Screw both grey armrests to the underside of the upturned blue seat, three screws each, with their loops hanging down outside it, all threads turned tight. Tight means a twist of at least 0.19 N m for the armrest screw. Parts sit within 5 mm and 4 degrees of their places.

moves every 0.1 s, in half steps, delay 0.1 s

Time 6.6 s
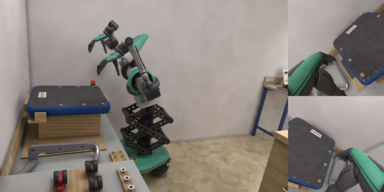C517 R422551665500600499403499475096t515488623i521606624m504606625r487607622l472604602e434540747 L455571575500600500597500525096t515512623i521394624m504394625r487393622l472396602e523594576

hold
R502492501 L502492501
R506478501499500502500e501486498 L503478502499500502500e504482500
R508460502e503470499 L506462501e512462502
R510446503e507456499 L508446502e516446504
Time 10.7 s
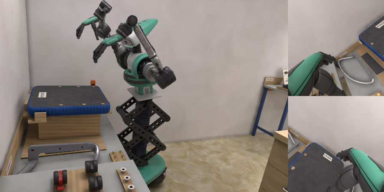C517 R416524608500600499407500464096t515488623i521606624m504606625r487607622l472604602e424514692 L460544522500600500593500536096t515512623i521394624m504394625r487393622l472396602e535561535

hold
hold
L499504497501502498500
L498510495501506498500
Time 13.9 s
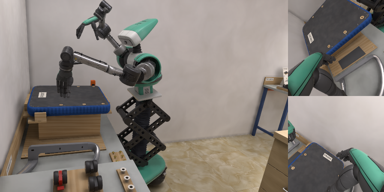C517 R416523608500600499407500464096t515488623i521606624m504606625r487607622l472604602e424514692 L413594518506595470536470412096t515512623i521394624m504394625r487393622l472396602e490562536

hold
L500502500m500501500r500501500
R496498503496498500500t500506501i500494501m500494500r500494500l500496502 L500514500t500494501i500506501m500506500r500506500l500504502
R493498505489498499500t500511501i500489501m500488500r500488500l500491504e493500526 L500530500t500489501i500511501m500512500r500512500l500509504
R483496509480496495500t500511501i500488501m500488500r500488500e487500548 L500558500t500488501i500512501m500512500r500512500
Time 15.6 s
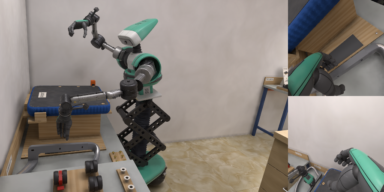C517 R399520613517573434413479455059t515511625i521584626m504585625r488585622l472587609e408539727 L413654518507595471536470411058t515489624i521416626m504415625r488415622l473413610e489583539

R468498512461490492500
R468498512460490494500
R468500512462490495500
R468500512462492495500
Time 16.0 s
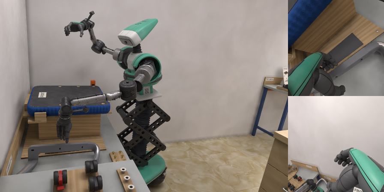C517 R392519615526548416415470456060t515509625i521584626m504584625r488585622l472587609e407554736 L413657518506595470536470411059t515490624i521416626m504416625r488415622l473413610e489584540

R469500510463492493500 L500500500
R475500509467492493500
R478498506475494495500
R487498502485496498500
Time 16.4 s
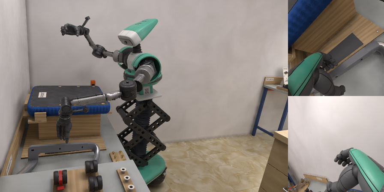C517 R387518617533526409416463459060t515509625i521584626m504584625r488585622l472587609e408563739 L413657518506595470536470411059t515490624i521416626m504416625r488415622l473413610e489584540

R496500500491498500500
hold
hold
hold
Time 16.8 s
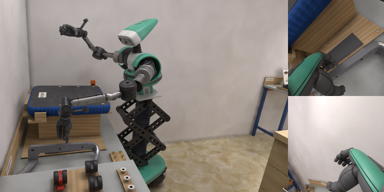C517 R385518617534520408417461461060t515509625i521584626m504584625r488585622l472587609e408565739 L413657518506595470536470411059t515490624i521416626m504416625r488415622l473413610e489584540

R502498501501500498500
R502498501500498496500
R506494501498496492500
R512490500493494487500e501496503
R516486500490490481500e501496503
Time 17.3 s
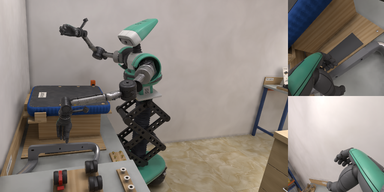C517 R386517617536519409416464460060t515509625i521584626m504584625r488585622l472587609e408565739 L413657518506595470536470411059t515490624i521416626m504416625r488415622l473413610e489584540

R518482501488488473500e501496503
R520478502487486465500e500500500
R523474504485482462500e500500500
R522468505481480455500e500500500
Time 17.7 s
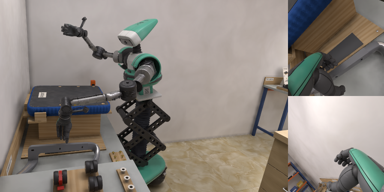C517 R391513617547502412414478454060t515509625i521584626m504584625r488585622l472587609e408564740 L413657518506595470536470411059t515490624i521416626m504416625r488415622l473413610e489584540

R520464509481478448500e503496504
R516460511479476443500e503494504
R512456516480474438500e501498503
R505456516478474433500
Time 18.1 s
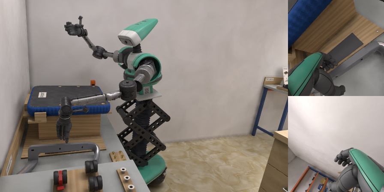C517 R395504619556471422419503441060t515509625i521584626m504584625r488585622l472587609e408563740 L413657518506595470536470411059t515490624i521416626m504416625r488415622l473413610e489584540

R496454519476474427500e500500500
R489454519477472423500e503494504
R481458522477470418500e503492504
R472466521477470414500
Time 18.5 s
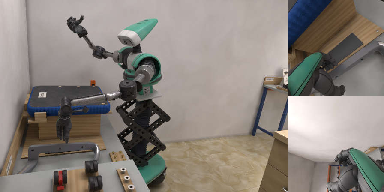C517 R394494623546437438438527426060t515509625i521584626m504584625r488585622l472587609e408563740 L413657518506595470536470411059t515490624i521416626m504416625r488415622l473413610e489584540

R464474519479470410500
R457482515480470409500
R454492513481470407500
R451504509482470405500
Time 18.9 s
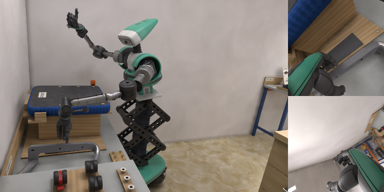C517 R385488628509411455479542412060t515509625i521584626m504584625r488585622l472587609e408562741 L413657518506595470536470411059t515490624i521416626m504416625r488415622l473413610e489584540

R451514505485470404500
R454524500485470404500e501496503
R460536494487472404500
R467548489490472403500e500500500
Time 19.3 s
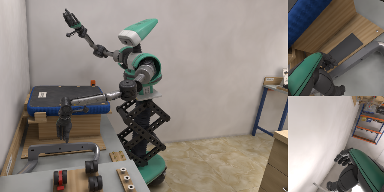C517 R372491629452421461530527408060t515509625i521584626m504584625r488585622l472587609e409561742 L413657518506595470536470411059t515490624i521416626m504416625r488415622l473413610e489584540

R477550487491472406500e502496501
R487556486492472408500e500502500
R497558485493474409500
R503564483496476413500
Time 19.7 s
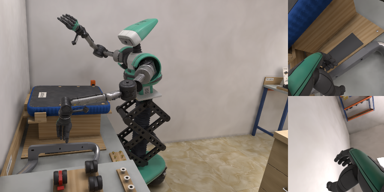C517 R366504626421463451555492417060t515509625i521584626m504584625r488585622l472587609e409561742 L413657518506595470536470411059t515490624i521416626m504416625r488415622l473413610e489584540

R510560483498478417500
R516560484501478420500
R521558487502480423500
R525556489504482427500
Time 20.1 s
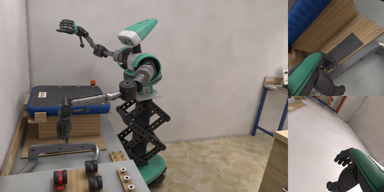C517 R368516622421505439555463425060t515509625i521584626m504584625r488585622l472587609e409560742 L413657518506595470536470411059t515490624i521416626m504416625r488415622l473413610e489584540

R528550491505484434500e500500500
R532542492504486440500e502494501
R532534495504486447500e502494501
R531526497505488455500
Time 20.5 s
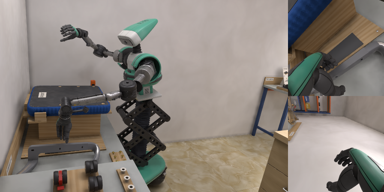C517 R375529619443544431538440430060t515509625i521584626m504584625r488585622l472587609e409559742 L413657518506595470536470411059t515490624i521416626m504416625r488415622l473413610e489584540

R526522499505490462500
R522516498503492470500
R514510499503494479500
R512506500502496485500
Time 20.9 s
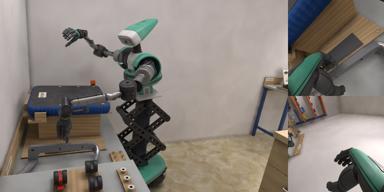C517 R381534619461559429527434430060t515509625i521584626m504584625r488585622l472587609e409560742 L413657518506595470536470411059t515490624i521416626m504416625r488415622l473413610e489584540

hold
hold
hold
L499508502
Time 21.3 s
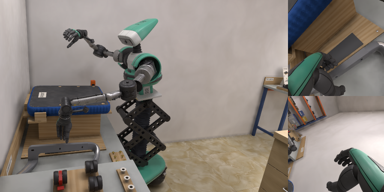C517 R382535619465561429525433430060t515509625i521584626m504584625r488585622l472587609e409560742 L413657518506595470536470411059t515490624i521416626m504416625r488415622l473413610e489584540

L500520504500498500500
L501538507
L500552509500498500500
L499560511500498500500
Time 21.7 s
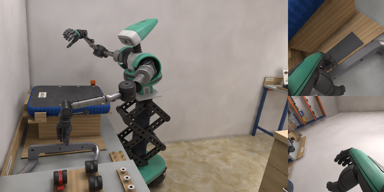C517 R382535619465561429525433430060t515509625i521584626m504584625r488585622l472587609e409560742 L413664519507595471537470412059t515490624i521416626m504416625r488415622l473413610e487587541

L500564509
L499562506
L497556505
L498544503
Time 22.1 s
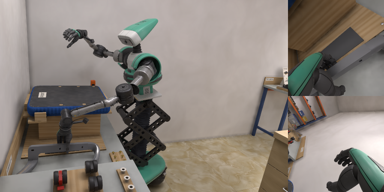C517 R382535619465561429525433430060t515509625i521584626m504584625r488585622l472587609e409560742 L412677520507595471537470412059t515490624i521416626m504416625r488415622l473413610e483593546

L498532503
L499516502
hold
L501500498
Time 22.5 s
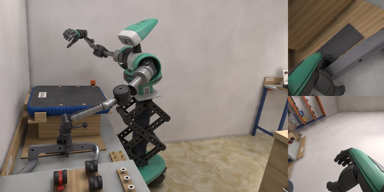C517 R382535619465561429525433430060t515509625i521584626m504584625r488585622l472587609e409560742 L412681521507595470537470412059t515490624i521416626m504416625r488415622l473413610e481595548

Lt500497500i500502500m500503500r500503500l500501500
Lt500494500i500504500m500505500r500505500l500504500
L500500500i500505500m500505500r500505500
Lt500495500i500505500m500505500r500505500l499503500
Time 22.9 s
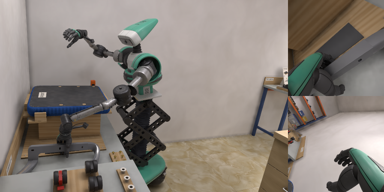C517 R382535619465561429525433430060t515509625i521584626m504584625r488585622l472587609e409560742 L412681521507595470537470412053t515487624i521419626m504419625r488418622l473416610e481595548

Lt500496500i500505500m500505500r500505500l499503500
Li500505500m500505500r500505500
Lt500497500i500505500m500505500r500505500l500503499
Lt500497500i500506500m500505500r500505500l500503500
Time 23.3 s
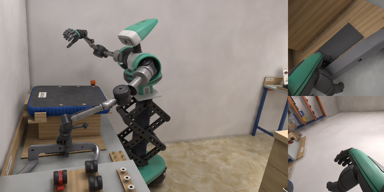C517 R382535619465561429525433430060t515509625i521584626m504584625r488585622l472587609e409560742 L412681521507595470537470412041t515482624i521426626m504426625r488425622l472420609e481595548

Lt500496500i500506500m500505500r500505500l500504500
Li500506500m500505500r500505500l500505500
Lt500496500i500506500m500505500r500505500
Lt500496500i500506500m500505500r500505500l500505500
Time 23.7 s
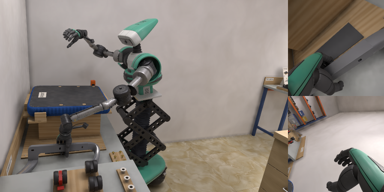C517 R382535619465561429525433430060t515509625i521584626m504584625r488585622l472587609e409560742 L412681521507595470537470412032t515478624i521432626m504431625r488431622l472425609e481595548

Lt500496500i500506500m500505500r500505500l500505500
Lt500496500i500506500m500505500r500505500l500505500
Lt500496500i500506500m500505500r500505500l500505500
Lt500496500i500506500m500505500r500505500l500505500
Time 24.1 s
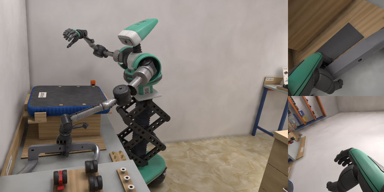C517 R382535619465561429525433430060t515509625i521584626m504584625r488585622l472587609e409560742 L412681521507595470537470412020t515474624i521439626m504438625r488437622l472431609e481595548

Lt500496500i500506500m500505500r500505500l501505500
Lt500498500i500507500m500505500r500505500l501506500
Lt500501500m500505500r500505500l500506500
Li500504499m500506500r500505500l500505500
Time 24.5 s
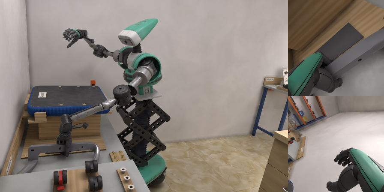C517 R382535619465561429525433430060t515509625i521584626m504584625r488585622l472587609e409560742 L412681520507595470537470412010t515471624i521447626m504444626r488444622l473439609e481595548

Lt500499500i500504499m500501500r500506500l500506500
Lt501485496i499509497m500502498r500508500l500510500
Lt502473491i499513495m500504497l500510500
Lt503469487i498519491m500507496
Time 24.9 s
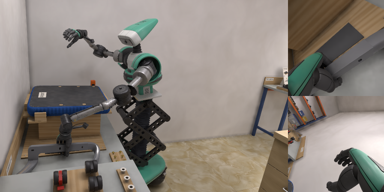C517 R382535619465561429525433430060t515509625i521584626m504584625r488585622l472587609e409560742 L412682520507595470537470412001t516465623i521449626m504448624r488452622l471448610e481595548

Lt503474489i498520490m500505497l502503499
Li497518491l503505498
Li498515493
hold
hold
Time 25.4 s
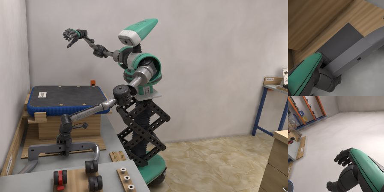C517 R382535619465561429525433430060t515509625i521584626m504584625r488585622l472587609e409560742 L412682521507595470537470412000t516463622i521452625m504453621r488453622l472448610e480595548

hold
hold
hold
Lt502477491l503504498
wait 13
R499498502499496497500 L500486500
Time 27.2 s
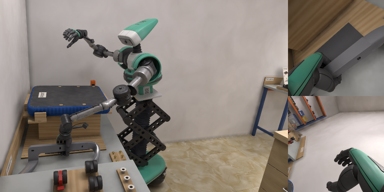C517 R382535619465561429525433430060t515509625i521584626m504584625r488585622l472587609e409560742 L412682521507595470537470412000t516463622i522451625m504453621r488453622l472449609e481595548

R497496505498492492500 L501470498e515482481
R494496510494486485500e497516496 L503444495
R492496514493480480500 L505420491t501478491
R490492517492474477500 L505398491
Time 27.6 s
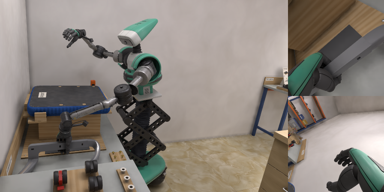C517 R381535620474562426525430433060t515509625i521584626m504584625r488585622l472587609e408563740 L413675520507595471537471412000t517461622i522450625m504453621r488453622l473449609e485590543

R489494519491472475500 L505390491497500501500t500482493l503504498
R489494519490470474500 L508388493495506504500t499484494
R488494518490472474500 L514386496492512507500
R489494516492472473500 L517384503491518509500e550454473
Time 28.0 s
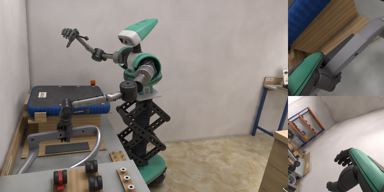C517 R379534623501559419524422443060t515509625i521584626m504584625r488585622l472587609e406571734 L414653518504596472535472411000t517459620i522449626m504453621r488453622l474449609e494582538

R489494516492472473500 L520384505491522511500t499485495i497519491l501503499e549454477
R492496514492476477500e489526457 L521384507490524513500e549458482
R493496512494480483500e491528458 L521382507489524515500e547462485
R496500507497488489500e495522468 L519384511492522514500e538466489
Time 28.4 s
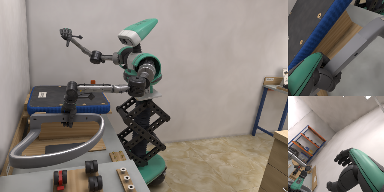C517 R378532626525552419520415451060t515509625i521584626m504584625r488585622l472587609e404575726 L417630519491594468524471407000t517459621i522450625m504453621r488453622l473448609e504573534

R498498503498494495500e497512480 L516384516495518513500e529470493
R501498503499498497500 L511384525500512509500e518470496
L508386532503508506500t499487496l502504498
L501386535508504507500
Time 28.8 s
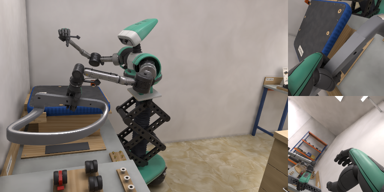C517 R378532627531550419518413453060t515509625i521584626m504584625r488585622l472587609e404577723 L420607523481594471516473405000t517459621i522450625m504453621r488453622l473448609e508568533

L499388538508500507500
L501390539509500505500
L500390541509500505500
L499396547509500505500l500503499
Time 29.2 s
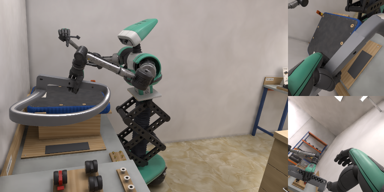C517 R377532627531550419518413453060t515509625i521584626m504584625r488585622l472587609e404577724 L419585531477595480515483403000t516459621i522450625m504453621r488453622l474448609e504564533

L495406554508500507500
L489422569508500507500e484480505
L485436584508500507500e484482505
L481450595509500505500l500504498e481488505
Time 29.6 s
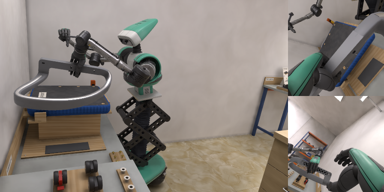C517 R377533627531550419518414453060t515509625i521584626m504584625r488585622l472587609e404577724 L417568543473596488516492402000t516459621i522450625m504453621r488453622l473448609e500560534

L480456601509500505500
L476460604509500505500
L478460605508500507500
L478466605508500507500
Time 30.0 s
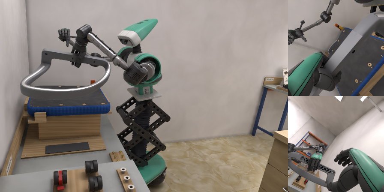C517 R377532627531550419518414453060t515509625i521584626m504584625r488585622l472587609e404577723 L412561562471595496517501401000t516459621i522450625m504453621r488453622l473449608e495559535

L480472606506500506500e465490513
L479482607506500506500e464490514
L478488609506500506500e461492517
L475494610504500505500e460494519
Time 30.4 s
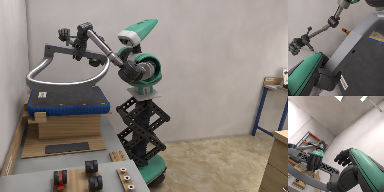C517 R377532627531550419518413453060t515509625i521584626m504584625r488585622l472587609e404577724 L406555586467594504517509402000t516459621i522450625m504453621r488453622l473449608e486558538

L476496608504500505500e455492523
L478496600504500505500e457492524
L482496586503500504500e462492522
L488498558500500504500
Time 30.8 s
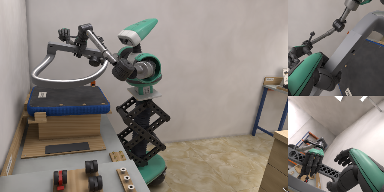C517 R377532627531550419518413453060t515509625i521584626m504584625r488585622l472587609e404577724 L401555608466593509516515403000t517460621i522450625m504453621r488453622l473449608e477557543

L493496533t499488496i497519491l501504499
L499494513498500503500
hold
L503496499495500502500
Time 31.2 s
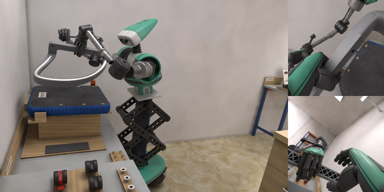C517 R377532627531550419518413453060t515509625i521584626m504584625r488585622l472587609e404577723 L399555615464593511516517403000t517460621i522450625m504453621r488453622l473449609e475557544

hold
hold
L502496501495500502500
hold
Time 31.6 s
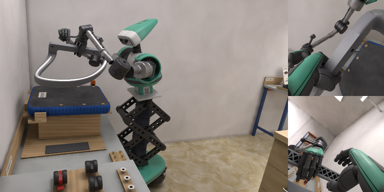C517 R377532627531550419518413453060t515509625i521584626m504584625r488585622l472587609e404577724 L399555614464593510516517403000t517460621i522450625m504453621r488453622l473450609e475556544

hold
R503496502 L503494499
hold
L503494499495500502500
hold
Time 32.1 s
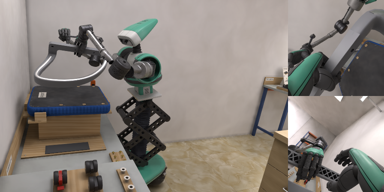C517 R378532627531550419518413453060t515509625i521584626m504584625r488585622l472587609e404577724 L399555614464593509516516403000t517460621i522450625m504453621r488453622l473450609e475556544

hold
R509502491500500504500r500497500l500497500
R516504479501502507500t501508500i500496500m500497500 L502496501
R526508462500504512500t500501500i500498500m500498500r500498500 Lt498487496l501505498
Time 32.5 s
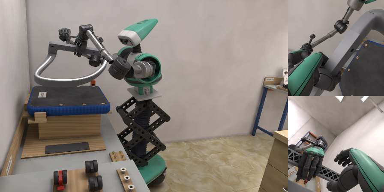C517 R379533626530551419520414453060t515509625i521584626m504584625r488584622l472585609e404577723 L399555614464593509516516403000t517460621i522450625m504453621r488453622l473450609e475556544

R530512450499506513500t500506500i500497500m500498500r500499500
R532516447500506512500t500499500i500499500m500499500
R526520450501504507500
R520522456e499506486
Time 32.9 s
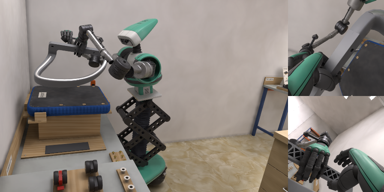C517 R384536616523553419524416452053t515514625i521581626m504582625r488582622l472584609e404579721 L399555614464593509516516403000t517460621i521450625m504453621r488453622l472451609e475556544

R513522464499500502500t500502500i500497500m500497500r500497500l500496500e499506486
R510516474t500504500i500495500m500495500r500495500l500494500
R507510483t500504500i500495500m500495500r500495500l500494500
Rt500504500i500494500m500495500r500495500l500494500
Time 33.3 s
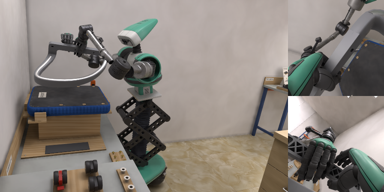C517 R386540608523553418525416452046t515516625i521577626m504577625r488578622l472578609e403580717 L399555614464593509516516403000t517460621i521450625m504453621r488453622l472451609e475556544

Rt500505500i500494500m500495500r500495500l500494500
Ri500494500m500495500r500495500l500494500
Rt500505500i500494500m500495500r500495500l500494500
Rt500500499i500499500m500495500r500495500l500495500
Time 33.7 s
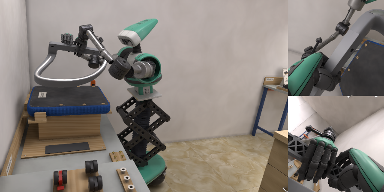C517 R386540608523553418525416452038t515519625i521571626m504572626r488572622l472571609e403580717 L399555614464593509516516403000t517460621i521450625m504453621r488453622l473451609e475556544

Rt500508498i500496499m500498499r500494500 Li497520491l502505498
Rt501521495i500490497m500496498r500497499
Rt502533490i500484495m500494497r500496499
Rt503535489i499483495m500492497r500495498
